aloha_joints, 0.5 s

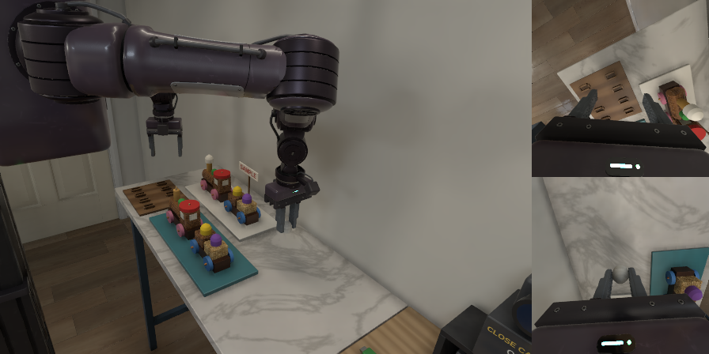R joints 89 35 -115 91 -64 -2 55, 492 -181 115, 1 0 -100, -100 -1 -1, 27. L joints 98 74 -123 109 -65 -5 3, 390 371 135, -1 0 -100, 87 -49 -1, 80. Torso joints 856. Base. Camera 10 -756 604, 53 73 -43, 82 -57 4
[1.719, 1.297, -2.152, 1.896, -1.142, -0.094, 0.059, 0.73, 1.550, 0.619, -2.003, 1.581, -1.116, -0.034, 0.952, 0.25, 0.856, 0.000, 0.000, 0.000]

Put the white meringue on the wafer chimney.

[1.728, 1.299, -2.156, 1.900, -1.147, -0.092, 0.060, 0.73, 1.558, 0.407, -1.930, 1.722, -1.207, -0.076, 1.295, 0.24, 0.854, 0.000, 0.000, 0.000]
